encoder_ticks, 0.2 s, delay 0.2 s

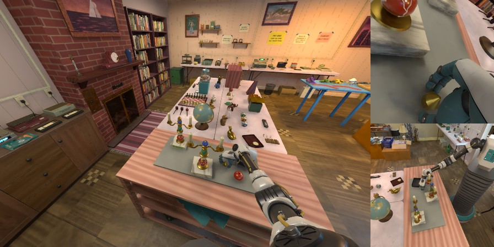R joints 20 38 57 63 -56 -49, 475 -508 808, 0 0 -100, 95 32 0, 38, tips 15 19 124, 24 72 125, 6 73 125, -10 42 57, -22 41 52. Torso joints 436. Base. Camera 74 -39 1556, 75 -31 -58, -38 -93 0
2277,2480,2693,2761,1413,1495,38,15,19,124,24,72,125,6,73,125,-10,42,57,-22,41,52,436,0,0,2048

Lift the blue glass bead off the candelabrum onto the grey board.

2226,2538,2907,2720,1344,1705,54,15,12,124,24,81,125,6,82,125,-10,41,63,-22,41,58,436,0,0,2048
